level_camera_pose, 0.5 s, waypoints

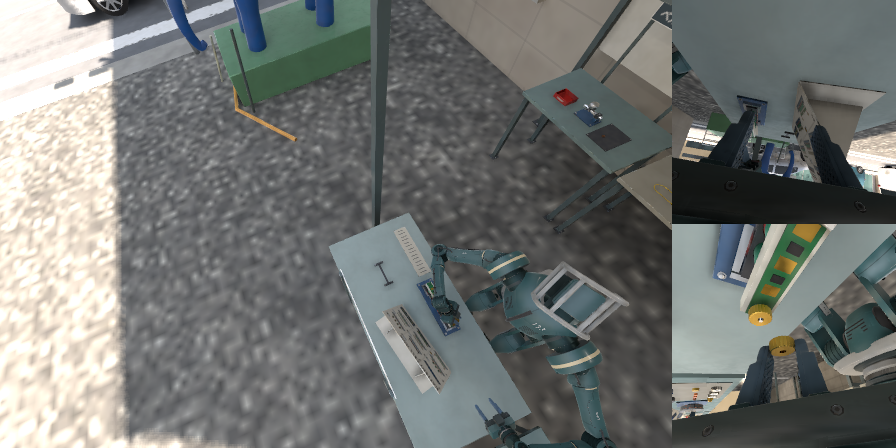R 452 1602 192, 54 79 -29, 48 0 88, 24. L 498 1586 -183, -28 68 68, -93 0 -38, 60. Base. Camera 1743, -11 89 44, 99 12 0
R613901298554579471548500588024 L625896204472568568407500462060 B500500500

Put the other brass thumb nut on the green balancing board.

R592896339533579448585500553015
